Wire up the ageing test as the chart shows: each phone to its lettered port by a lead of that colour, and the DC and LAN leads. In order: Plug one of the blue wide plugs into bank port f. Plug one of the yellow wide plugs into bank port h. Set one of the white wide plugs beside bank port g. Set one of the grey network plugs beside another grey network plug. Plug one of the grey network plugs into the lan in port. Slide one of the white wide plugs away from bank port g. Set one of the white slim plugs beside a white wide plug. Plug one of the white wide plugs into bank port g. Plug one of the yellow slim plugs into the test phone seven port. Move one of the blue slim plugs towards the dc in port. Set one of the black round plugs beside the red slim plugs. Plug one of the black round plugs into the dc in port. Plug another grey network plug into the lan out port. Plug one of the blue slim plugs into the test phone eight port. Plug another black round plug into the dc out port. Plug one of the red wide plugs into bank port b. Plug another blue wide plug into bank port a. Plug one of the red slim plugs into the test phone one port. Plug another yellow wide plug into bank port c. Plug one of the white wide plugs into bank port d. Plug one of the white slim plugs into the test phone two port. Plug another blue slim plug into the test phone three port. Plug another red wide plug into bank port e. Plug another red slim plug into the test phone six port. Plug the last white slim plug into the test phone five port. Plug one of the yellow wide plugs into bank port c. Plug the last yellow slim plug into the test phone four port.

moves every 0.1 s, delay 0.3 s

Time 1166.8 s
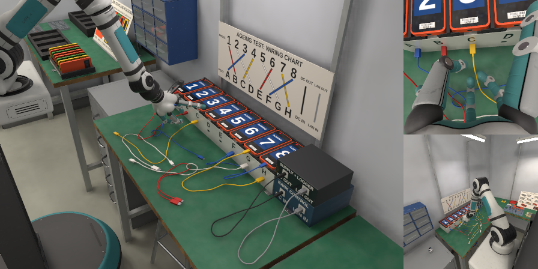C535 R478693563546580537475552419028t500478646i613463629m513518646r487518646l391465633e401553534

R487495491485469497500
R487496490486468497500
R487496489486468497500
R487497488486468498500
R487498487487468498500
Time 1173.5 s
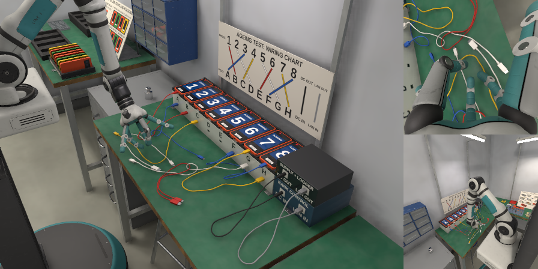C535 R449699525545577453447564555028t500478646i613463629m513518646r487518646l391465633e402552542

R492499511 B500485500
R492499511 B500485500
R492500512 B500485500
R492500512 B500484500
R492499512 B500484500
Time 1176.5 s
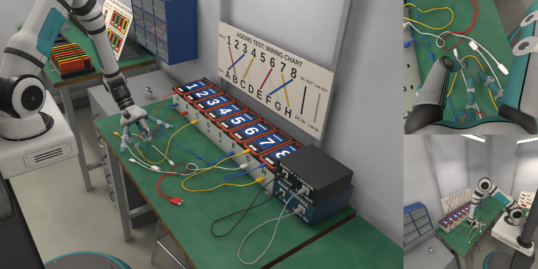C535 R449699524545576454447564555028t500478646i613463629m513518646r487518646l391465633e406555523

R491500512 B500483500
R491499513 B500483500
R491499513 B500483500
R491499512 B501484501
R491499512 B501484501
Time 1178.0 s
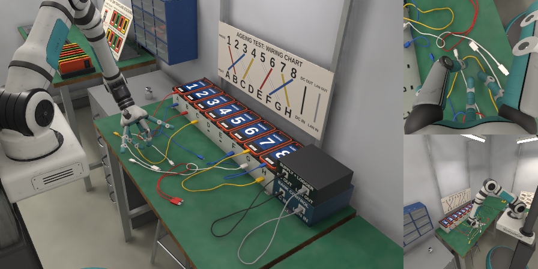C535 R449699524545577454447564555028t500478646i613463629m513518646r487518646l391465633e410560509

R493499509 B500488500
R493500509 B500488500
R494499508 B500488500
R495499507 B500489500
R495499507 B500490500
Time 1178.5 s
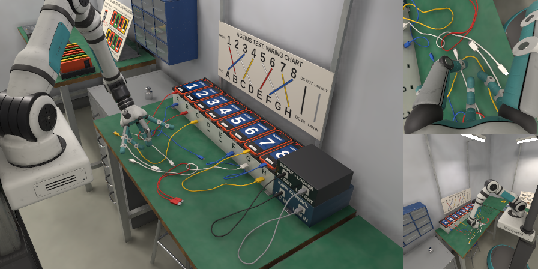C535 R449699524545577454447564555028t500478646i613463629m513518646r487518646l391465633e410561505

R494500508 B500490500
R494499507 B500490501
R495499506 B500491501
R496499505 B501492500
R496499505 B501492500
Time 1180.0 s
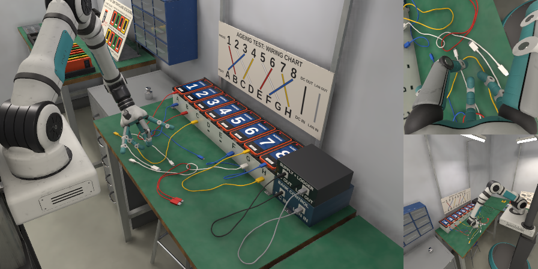C535 R449699523545577454447564555028t500478646i613463629m513518646r487518646l391465633e413565498

hold
R499499500 B500498500
hold
R499499499
hold
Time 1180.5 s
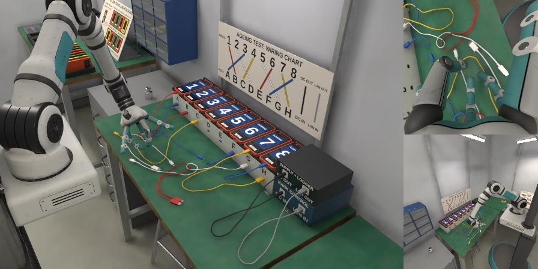C535 R449699523545577454447564555028t500478646i613463629m513518646r487518646l391465633e413566497

hold
hold
R497503494500498500500t500501500m500499500r501499500
R495507489500497500500t500503499i499500501m499498499r501498499l497499497
R493511486500496500500t500506497i497501503m497496498r503496498l499499499
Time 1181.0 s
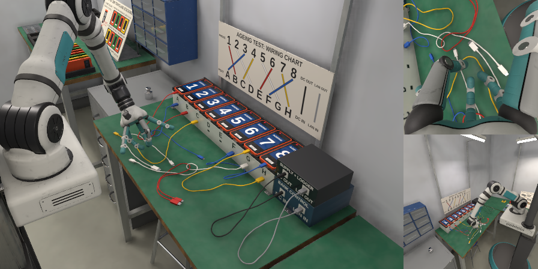C535 R449699523545577454447564555028t500478646i613463629m513518646r487518646l391465633e413566497

R492513484500495500500t500502500i500501500m499498500r501498500l496499496
R493513485500495500500m500501500r501500500l496499496
R496512489501496500500t500502499i499500501m499499499r501498499l499500499
R500511492501497500500t500499501i502499498m500500501r500500501l497499497
R503509493500498500500t500501500i502499498m499499500r501499500l497499497
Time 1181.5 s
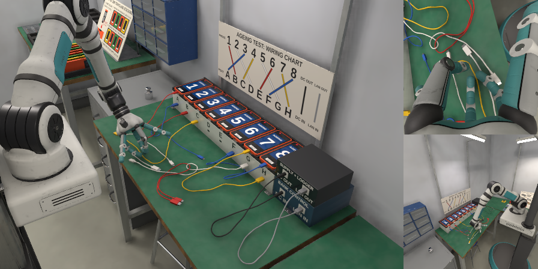C535 R446705518548576457443564551021t500482645i611464631m511515646r489515646l390465632e412566497

R505506493500498500500t500498501i503499497m501501501r499501501l496498496
R508502492500497500500l498499498
R509500490500497500500m501504503l497499497
R510500490500497500500t500498500i503499497m501504502r499501500l496499496
R510499491500497499500m501503502l496499496
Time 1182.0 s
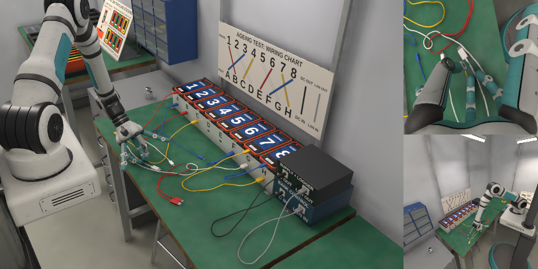C535 R447710514550577460440564548020t500482646i611464631m511513645r489515646l391464632e411568498

R510499490500498499500r500501501
R510500491500498500500m501502501r500501501
R510500491500498500500t500501500i501499499m501500500r501500500l497499497
R508501493t500502500i501500499m498497499r501498499
R505501496t500505498i498501502m497495497r503496497l500500499
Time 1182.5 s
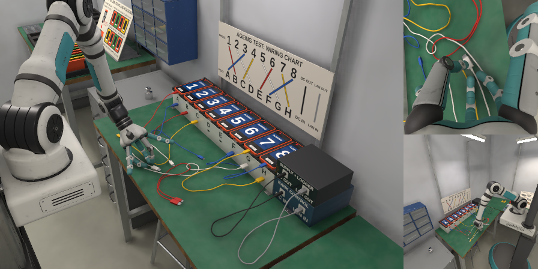C535 R453710510552577462438564545025t500479646i612464630m511517647r488516647l390465632e414567497

R502501498t500506497i494502505m495494497r504495497l504501503
Rt500503498m497497498r502497498l505502504
R499501499t500503499i494502505m498497499r502497499l504501503
R499502500t500498503i506498495m501501502r499502502l490497491
R498502500t500499503m500500503r500500503l488496490
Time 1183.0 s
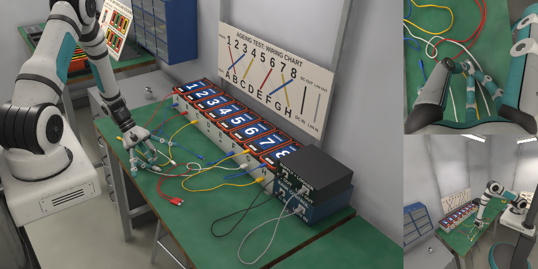C535 R455710508552577463437564544014t500485644i608465633m508511644r491513644l395466636e416566496

R498502500t500501502m499500502
R498502500t500504501r502499502
R498503500t500502499m499501500r501502500
Rt500505498i499500500m497498499r503499499l501500501
R499502499t500507496i496501504m495497498r505498498l505502505
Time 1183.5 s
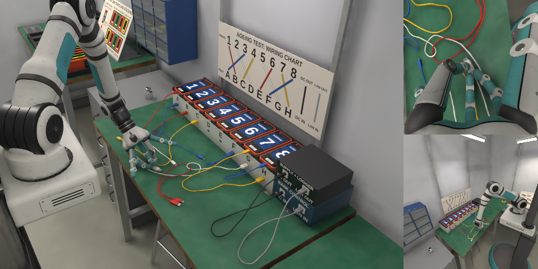C535 R455711508552577463437564544010t500485647i612464630m508508646r491509646l389464631e416567497

Rt500504498i493502506m496499499r504500499l508502507
Rt500503498i494502505m496499499r504499499l507502506
Ri494502505r504500499l507502505
Rt500503499i495502504l505502504
Rl504501503
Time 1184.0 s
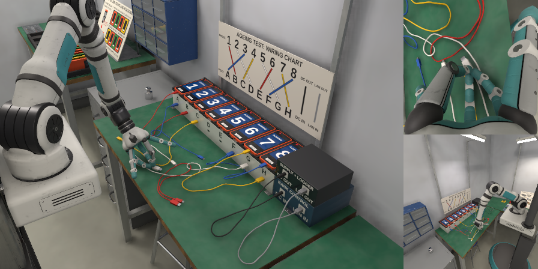C535 R454712509552577463437564544001t500492644i606465635m507504644r492505644l393465634e416568498

Rl505502503
Ri499500501m495499498r505499498l502501501
Rt500503498l501500501
Rl504501502
Rl504501502
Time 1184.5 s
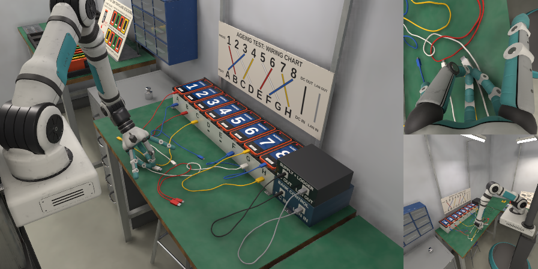C535 R454712509552577463437564544000t500492644i600468640m506504645r492505644l402468641e416568498

Ri499500500l502501501
Rl503501501
Ri498501501l504501502
Ri496502503l504501502
Ri495502503l504501502
Ri496501502l503501501
Ri499500500
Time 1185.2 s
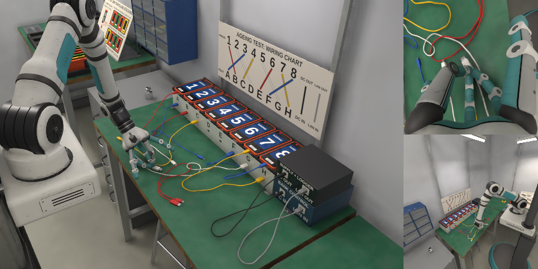C535 R454712509552577463437564544000t500492644i598468641m506504645r492505644l407470643e416568498

Ri498500501
Ri497501501
hold
Ri498501501
Ri498501501
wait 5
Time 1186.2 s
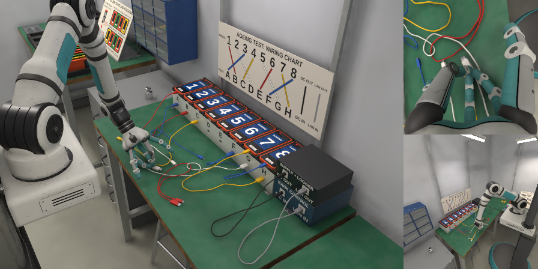C535 R454712509552577463437564544000t500492644i589471645m506504645r492505644l411471645e416568498

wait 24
R500498498
R500495498
R500491498
R500488499
R499488499
R499489499
R500493499
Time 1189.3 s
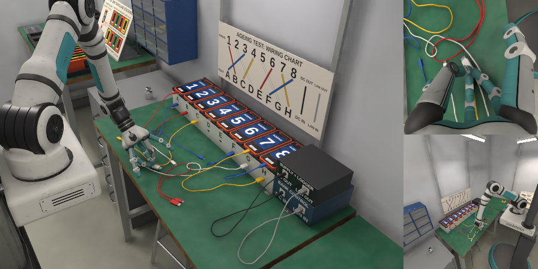C535 R454710508552577463437564544000t500493644i589471645m506504645r492505644l411471645e416566497

hold
hold
hold
hold
hold
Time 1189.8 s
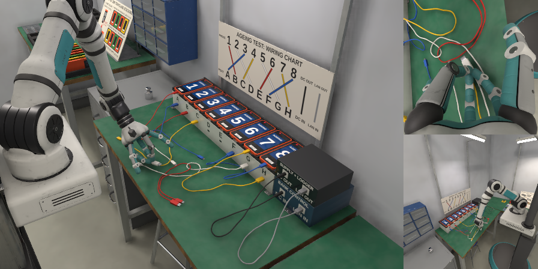C535 R454706509552577463437564544000t500493644i589471645m506504645r492505644l411471645e415563495

R500499498
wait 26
R501496500500499500500
R502492503500497500500
R504488507500495500500
R506485511500493500500
R510483516500487499500
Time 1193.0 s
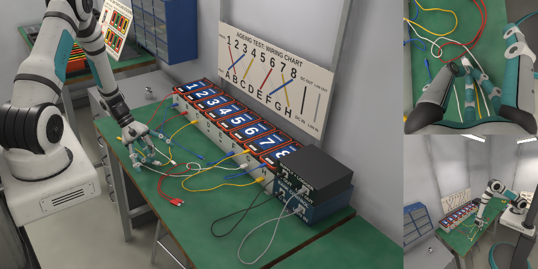C535 R455705509553577463437564543000t500493644i589471645m506504645r492505644l411471645e415563494

R513484520500482499500
R515486523500478499500
R518489525500475499500
R521493525501473498500
R523497523501472498500
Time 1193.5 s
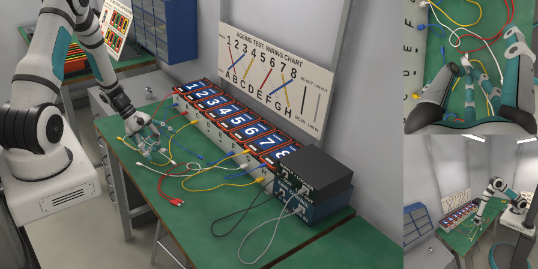C535 R460698518560576476429565527000t500493644i589471645m506504645r492505644l411471645e415558490

R525500522501472499500
R527502521500473499500
R528505519501476498500
R528507517501479498500
R527508515501483499500
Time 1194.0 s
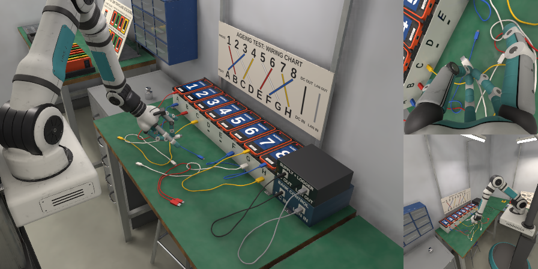C535 R473696533566575509426566490000t500493644i589471645m506504645r492505644l411471645e420556487

R526507513501486499500
R523507511502490499500
R520505509502494499500
R514503506501497499500
R509501503501498499500
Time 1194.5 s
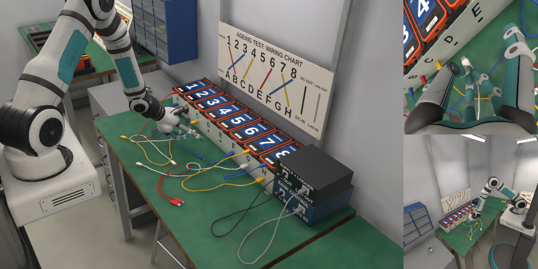C535 R487700542561573530435568467000t500493644i589471645m506504645r492505644l411471645e431560487

R505500501
hold
hold
hold
hold
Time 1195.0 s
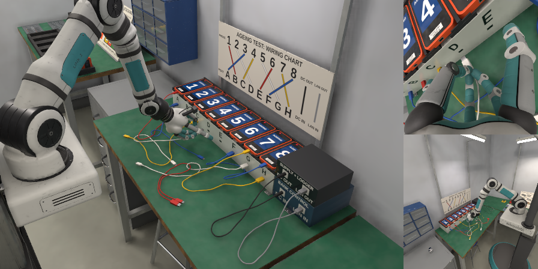C535 R493701545560572534437570465000t500493644i589471645m506504645r492505644l411471645e436563487

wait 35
R501499500
R504500501
R507500502500499500500
R509499503
R508499503
R505500501
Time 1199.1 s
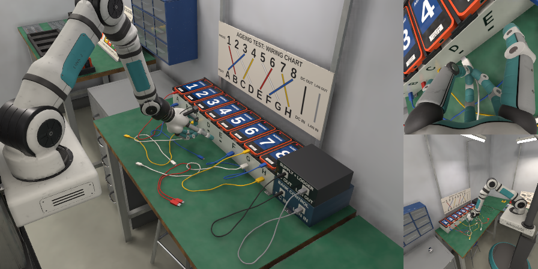C535 R494702546560572534437570465000t500493644i589471645m506504645r492505644l411471645e437563487

R502499500
hold
hold
hold
hold
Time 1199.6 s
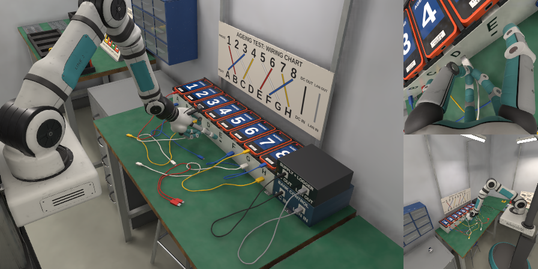C535 R497702548560572535438569464000t500493644i589471645m506504645r492505644l411471645e438565487

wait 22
R501501499
R501502500
R501502501
R501502501
R501502500
R501502500
R500501500
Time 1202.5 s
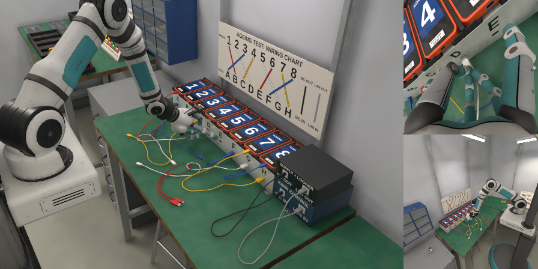C535 R498703548560572535438570464000t500493644i589471645m506504645r492505644l411471645e439566488

R500501500
R501501500
hold
hold
R500499499
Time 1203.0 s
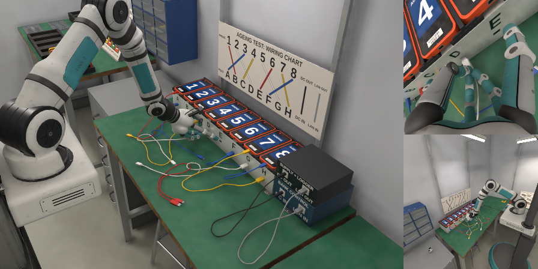C535 R498704549560572535438570464000t500493644i589471645m506504645r492505644l411471645e439567489

hold
hold
hold
hold
hold
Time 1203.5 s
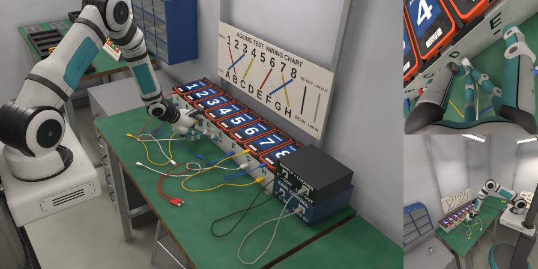C535 R498705549560572535438569464000t500493644i589471645m506504645r492505644l411471645e440568489

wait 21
R499498498
R498498498
R497497497
R498495497
R499495497
R499496497
hold
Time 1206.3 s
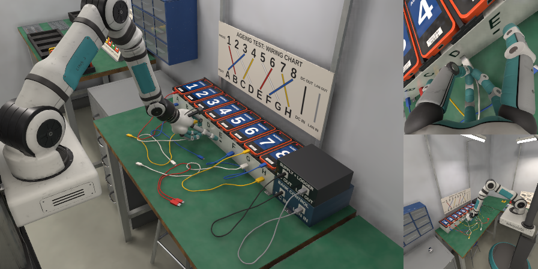C535 R498704549560572535438570464000t500493644i589471645m506504645r492505644l411471645e439567489

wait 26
R500499500
R500500500
R500501500
R501501500
R501501500
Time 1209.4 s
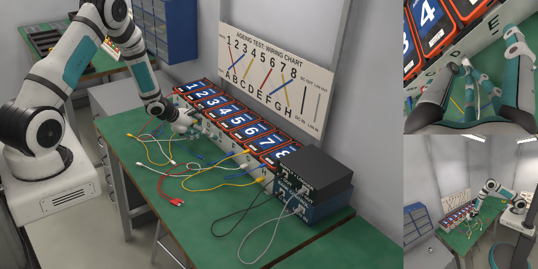C535 R497703548560572535438570464000t500493644i589471645m506504645r492505644l411471645e439566488

R500501500
R500501500
hold
R501500499
hold
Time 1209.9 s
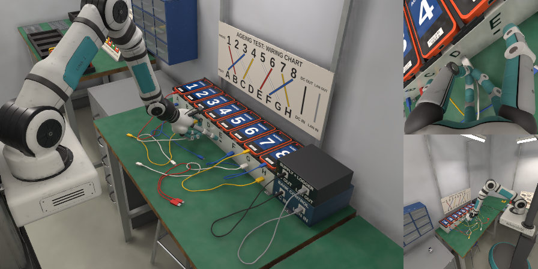C535 R498704549560572535438569464000t500493644i589471645m506504645r492505644l411471645e439567489

R500500499
hold
hold
hold
R500498499
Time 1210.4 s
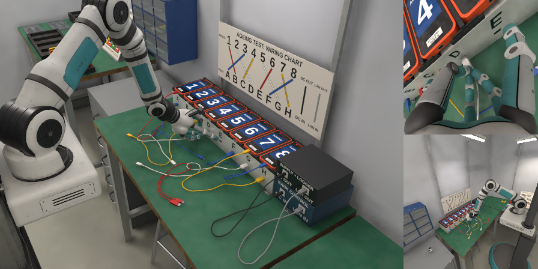C535 R498705549560572535438569464000t500493644i589471645m506504645r492505644l411471645e439568489

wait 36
R500500499
hold
hold
hold
R501499499
hold
hold
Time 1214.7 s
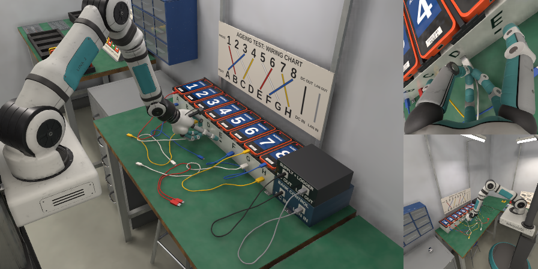C535 R498705549560572535438570464000t500493644i589471645m506504645r492505644l411471645e439568489

R500498499r505499498
hold
hold
hold
hold
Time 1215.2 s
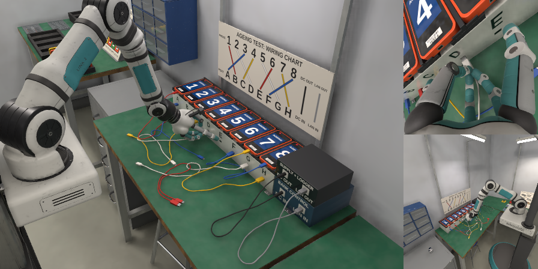C535 R498705549560572535438569464001t500493644i589471645m506505645r492506645l411471645e440568489

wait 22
R500496499502498496500
R500493499505497492500
R500493499505498492500t500502499
R500495500504499495500
R501498500502500497500r505498498
R501499500501500498500
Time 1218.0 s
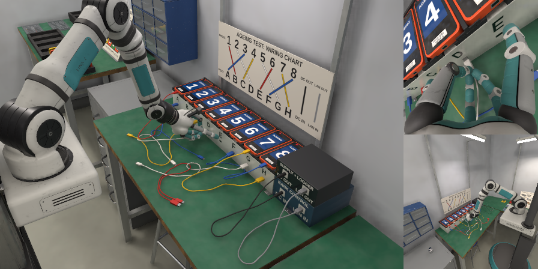C535 R498703549564566539444575465001t500493643i589471645m507505645r492506645l411471645e439568489

R502499500502500497500
R502500500503500495500
R503501501506500491500t500499500i501500499m496498498r504499498l499500500
R504501502509500487500i504498498l496499498
R506501503509500485500i506498497l494498497
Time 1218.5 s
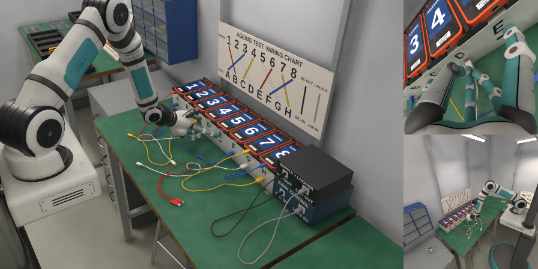C535 R498703549568561542448579468001t500493644i589471645m507506645r492506645l411471645e439569490

R508501504509500486500i506498497r504499499l494498497
R508500505509500487500t500501500i505499497m496497498l495498497
R507500505508500488500i503499498
R506499505t500502499i501500500m496496498r504500499l500501500
Rt500502499i497501502r505500499l503501502
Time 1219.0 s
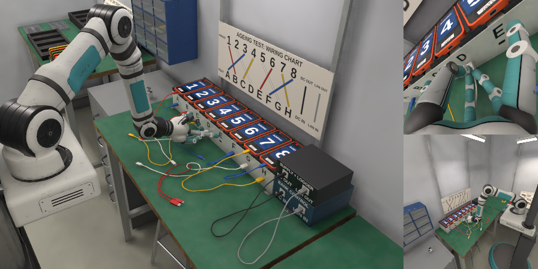C535 R500703550578539548467592480002t500492644i595469642m506507645r492505645l405469642e439579496

Ri495502503l505502503
Rt500502499i496501502l505501503
Ri496501502l504501502
Ri497501501l503501501
Ri497501501l502501501
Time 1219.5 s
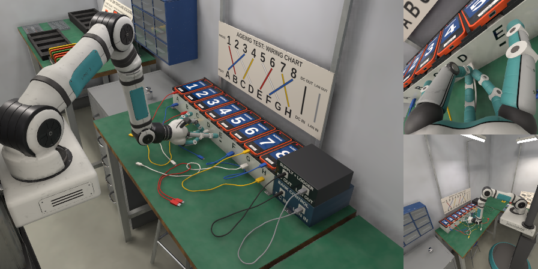C535 R500704550581531550474595484000t500493644i594470643m506507645r492504644l407470643e439585498

hold
Rm496496498
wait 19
R506498504
R504498503500500501500t500500501m497497499r504502500
R501497501499500502500t500502499m497496498r504500499
R499497500498499503500
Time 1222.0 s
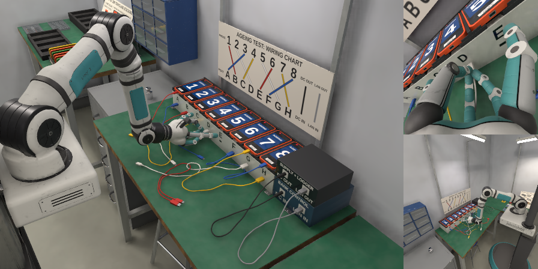C535 R500704550581531550474595484000t500493644i589471645m506507645r492504644l411471645e439585499

R499498499498499504500t500500499i506498497m498498498r503501499l494498497
R498498497498500504500t500497502i516495491m501502501r500503501l485495491
R498498497498500503500t500493503i518494489m504506502r498506502l483494489
R498497498498500503500i515495490m503505502l484495489
R499497498498500503500t500493501i510497491m504506501r497507501l489496491
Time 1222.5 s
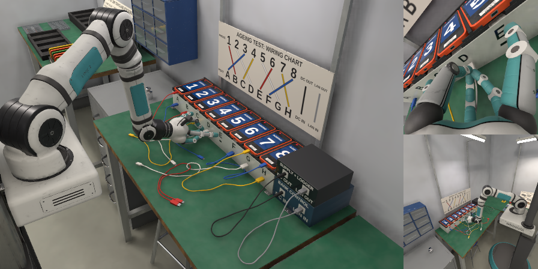C535 R499703550579536549469593481000t500492644i592470643m505506645r494506645l407470644e439582497

R498497497498500504500t500499500m501502500r499504501
R496494496496500507500t500497500m502504500r498504501l497499497
R493490495493501511500t500499500i502499498m501502500
R490485492492504516500t500495500m503504500r497504500
R487483490493508520500t500495500m503504500r497504500
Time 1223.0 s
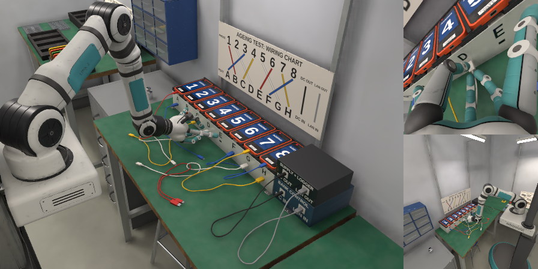C535 R498702549576544548463590477014t500485647i609465633m509512647r491513647l388463630e439577495

R485484489497514521500i504499496
R484488488500520519500r499502500
R484492488502523516500t500499500
R484495488502525514500
R484497487502526512500
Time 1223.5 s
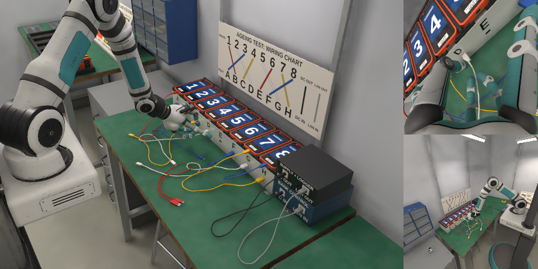C535 R492696544564570532433571478026t500479647i609465633m512517646r487517647l387463629e434561486

R484499487501527510500
R483501487500528509500
R482504487498529507500
R481506487496531505500
R480508487493532503500
